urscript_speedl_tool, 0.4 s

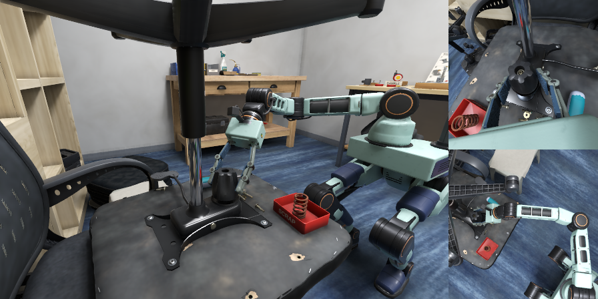R 7 261 492, -36 68 -64, -88 -2 48, 67. Base. Camera 886, 0 33 94, 100 0 0

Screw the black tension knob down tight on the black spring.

speedl(in_tool([0.003, -0.012, 0.000, -0.86, 0.00, 0.81]), a=5)
rq_move(150)
set_base([0.000, 0.000, 0.000])
